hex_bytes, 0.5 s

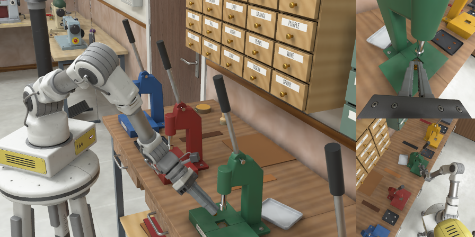R 107 750 1031, 71 64 -30, -39 0 -92, 9. Camera 824, 0 40 92, 100 0 0

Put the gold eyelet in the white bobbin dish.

92A2BF8E66BE8B58FFE8F
